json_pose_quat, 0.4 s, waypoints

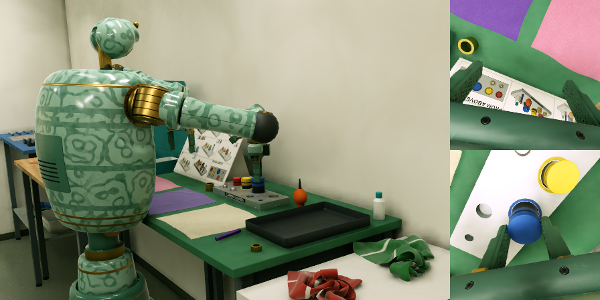R 477 -244 926, 0 0 -100, 81 58 0, 43. L 431 108 1004, 1 -1 -100, 0 100 -1, 110. Base. Camera -801 -1448 1336, 67 72 -17, 72 -69 -5
{"right": {"position": [0.477, -0.244, 0.926], "rotation": [0.001, 0.456, 0.890, 0.001], "gripper": 0.043}, "left": {"position": [0.431, 0.108, 1.004], "rotation": [0.003, 0.000, 1.000, -0.003], "gripper": 0.110}, "base": [0.000, 0.000, 0.000]}

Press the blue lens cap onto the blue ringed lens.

{"right": {"position": [0.476, -0.244, 0.922], "rotation": [0.002, 0.456, 0.890, 0.002], "gripper": 0.033}}
